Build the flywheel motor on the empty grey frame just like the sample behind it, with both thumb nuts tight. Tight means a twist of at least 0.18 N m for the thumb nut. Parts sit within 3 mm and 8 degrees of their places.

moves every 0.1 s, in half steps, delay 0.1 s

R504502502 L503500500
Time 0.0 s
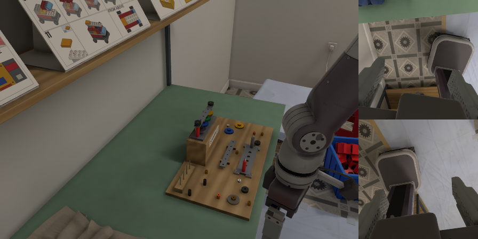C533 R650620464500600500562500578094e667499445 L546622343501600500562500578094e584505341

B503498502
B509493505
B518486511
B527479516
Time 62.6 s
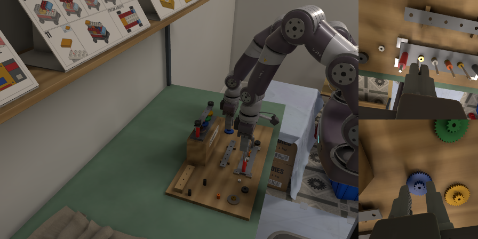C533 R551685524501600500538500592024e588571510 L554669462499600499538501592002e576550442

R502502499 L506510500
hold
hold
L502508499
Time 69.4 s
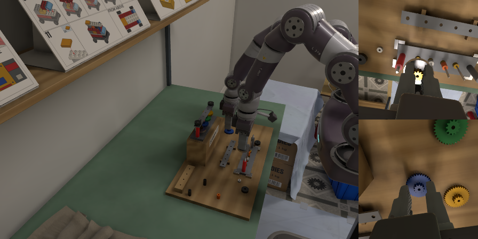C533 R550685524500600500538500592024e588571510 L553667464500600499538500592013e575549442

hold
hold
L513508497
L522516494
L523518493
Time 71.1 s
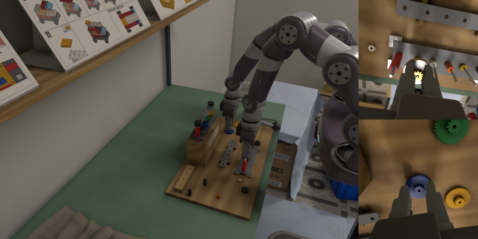C533 R550687524500600500538500592024e587573510 L557678463501600499538501592013e573555446

R502512499 L502532499
R502508499 L502514499
L502504499
hold
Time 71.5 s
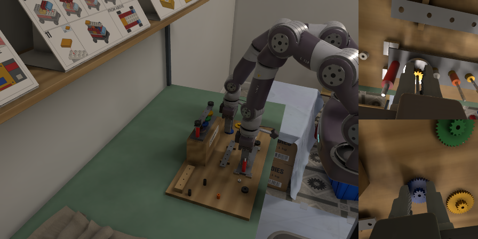C533 R550689524500600500538500592024e586575511 L557684463500600499538501592013e571561449

hold
R503502500500500500476 L502504499500500500510
L502504499500500500506
hold
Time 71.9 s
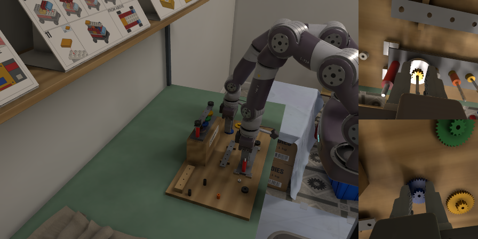C533 R550689524500600500538500592014e586575511 L557685463500600499538500592022e571561449

hold
R502490493 L502488499
R503470482 L502468499
R506454458 L496446495
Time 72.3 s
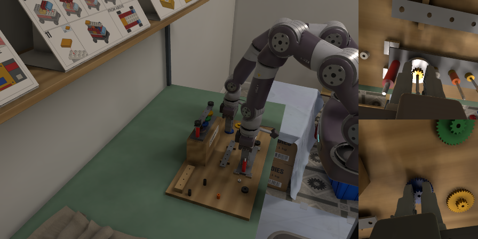C533 R550688523500600500538500592013e587574510 L557683463501600499538500592019e571560449

R512450426 L485426489
R515454405 L461432476
R516458396 L436460460
R514464392 L417492453
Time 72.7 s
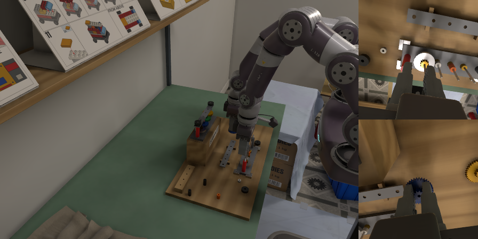C533 R553678508500600501538499592013e590564501 L551669460500600500538500592019e573550441

R516468391 L411516450
R516472393 L413530452
R516474396 L415538452
R513480409 L418542452
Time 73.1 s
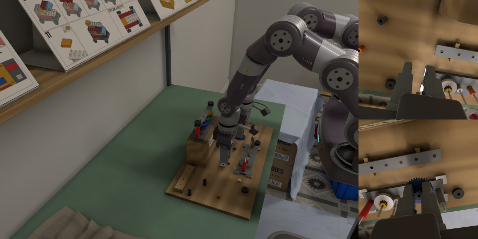C533 R555671486500600501538499592013e594556487 L533673450501600500538500592019e563554434

R510486430 L424544455
R509492458 L436540463
R505498482 L455532473
L473520484500500503500
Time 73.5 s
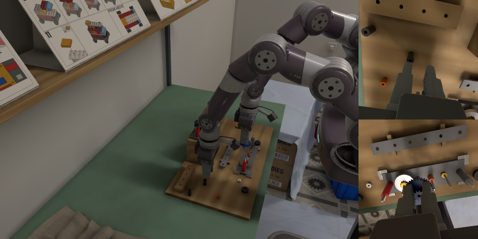C533 R557668473500600501538499592013e596554479 L518681441502600500538500592019e552564428

hold
L499504498
hold
hold
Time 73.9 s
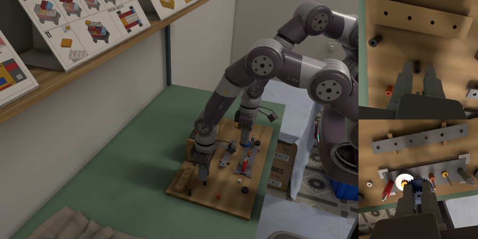C533 R557668473500600501538499592013e596554479 L516683440501600500538500592019e550567427

R510508494
R519516489
R519518489
R515516492
R510516496
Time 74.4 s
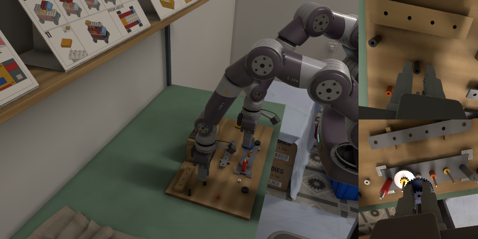C533 R560670471500600501538499592013e596555477 L516683440500600500538500592019e550567427

R504514499
R502512499
R502512499
hold
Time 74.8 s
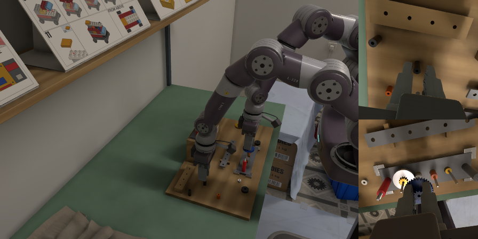C533 R560673471500600501538499592013e595556477 L516683440500600500538500592019e550567427

R503504500
hold
hold
hold
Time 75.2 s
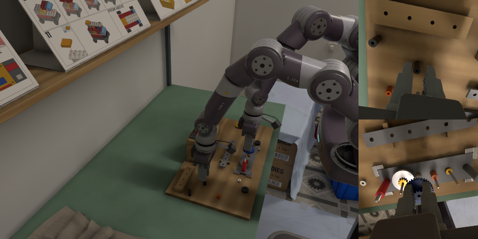C533 R561674471500600501538499592013e595557477 L516683440500600500538500592019e550567427

hold
R500518500
R500536500
R500542500
R503540500
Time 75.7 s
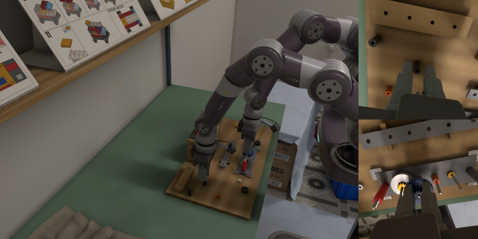C533 R560678471501600501538499592013e593560476 L516683440500600500538500592019e550567427

R503528500498500501500
R503514500
hold
hold
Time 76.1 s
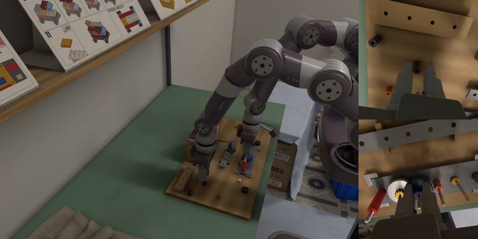C533 R561683471500600500538500592013e591564476 L516683440500600500538500592019e550567427

hold
L502510499
L502518499
L502524499
L500524500
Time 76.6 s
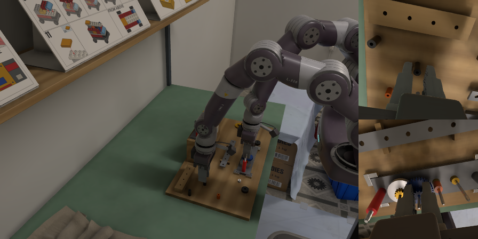C533 R561683471500600500538500592013e591564476 L516684440501600500538500592019e549568427

L503518500
L501510502
hold
hold
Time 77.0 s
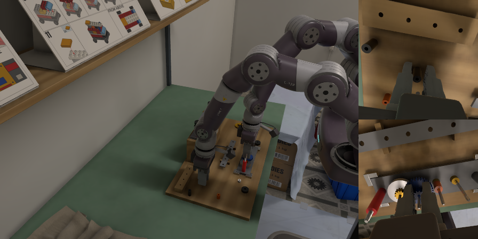C533 R561683471500600500538500592013e591564476 L516688440501600500538500592019e548571428

R502502499500500500510 L502500499500500500481
R502502499500500500506
R500502500
hold
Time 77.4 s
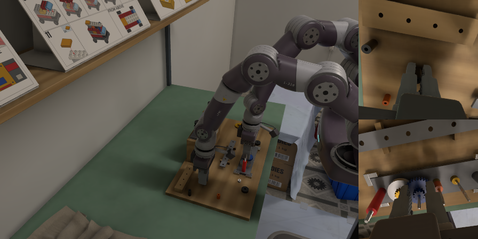C533 R561683471500600500538500592021e591564476 L516688440501600500538500592010e548571428

R501498502 L504498502
R503478500 L511488509
R501456504 L523474520
R500444527 L542466535
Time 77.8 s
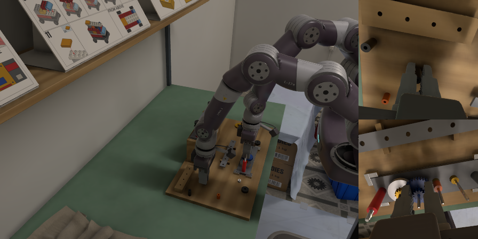C533 R560681471500600500538500592019e592562476 L517687441501600500538500592011e549570428

R498444555502500499505 L558464551
R493466583 L568464560
R487490601 L571464563
R483508608500500500500 L571468563
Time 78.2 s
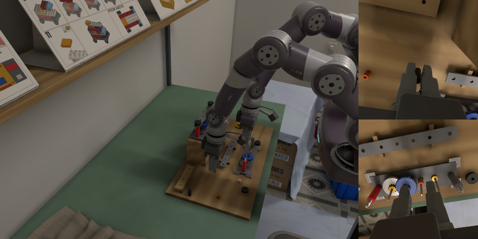C533 R560671481500600500538500592024e596555483 L527679450500600499538501592011e557562434

R480516608 L572470564
R479520606 L572472564
R474522605 L572472564
R469526604 L575474565
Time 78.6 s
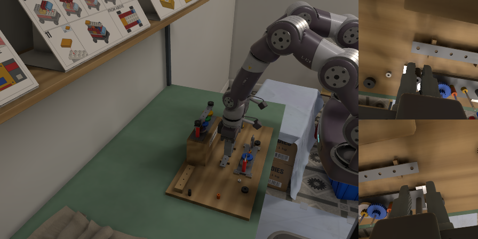C533 R555673503501600499538501593024e593558497 L542672463500600499538501592011e568555442

R465528602 L575478565
R462530599 L570482561
R459532596 L563488557
R457532591 L548498543
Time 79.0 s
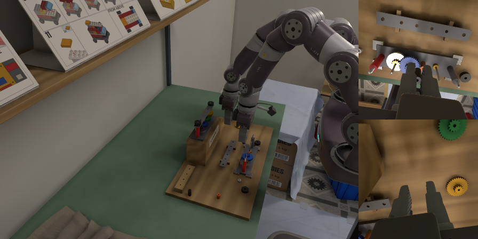C533 R548678524501600499538501593024e589567510 L557667477500600499538501592011e579551448

R457530585 L533508529
R464526566 L517508514
R474520544 L505504503500500500500
R487510522 L502502499
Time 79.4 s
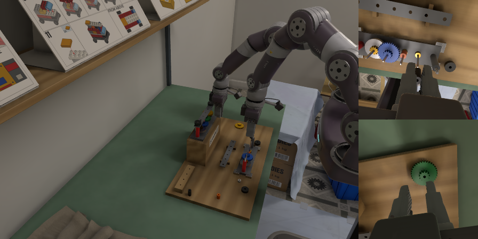C533 R539684541501600499538500592024e585581519 L564668483500600499538501592011e584552452

hold
hold
hold
hold
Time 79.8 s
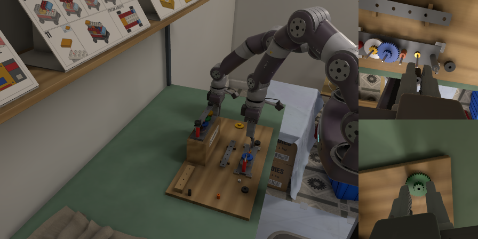C533 R538685544500600500538500592024e585583521 L564668483500600499538501592011e584552452

hold
hold
L502500496
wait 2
L502502499
hold
L503508500
L506516498
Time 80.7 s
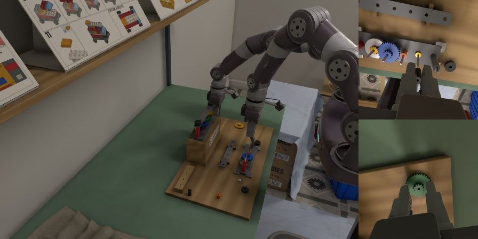C533 R538685544500600500538500592024e585583521 L564668483500600499538501592011e584552452

L506520498
L503516497
L502514499
L502514499
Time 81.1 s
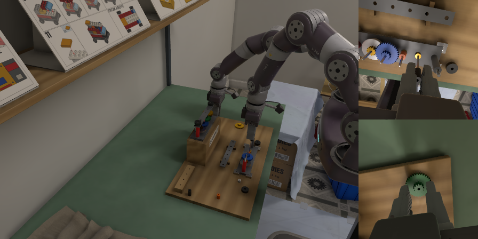C533 R538685544500600500538500592024e585583521 L565671483500600499538501592011e583554454

L502510499
hold
L502502499
hold
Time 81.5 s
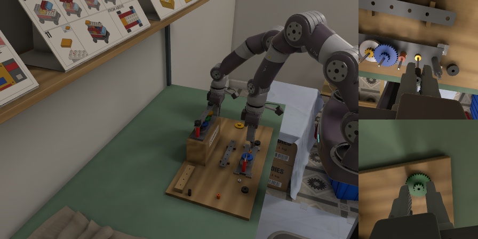C533 R538685544500600500538500592024e585583521 L565673483500600499538501592011e583555454

hold
R500510500 L502522499
R500518500 L500544500
R502520499 L500554500
R502518499 L502548499
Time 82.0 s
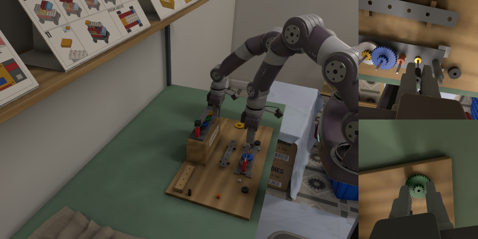C533 R538687544500600500538500592024e584585521 L565677483500600499538501592011e582559456

R502512499 L502532499
R502506499 L502514499
L502504499
R502502499
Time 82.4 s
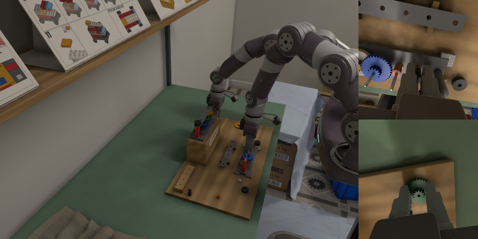C533 R537689545500600500538500592024e584587521 L565684483500600499538501592011e580564459

hold
R502502499500500500476 L502502499500500500510
L502502499500500500506
hold
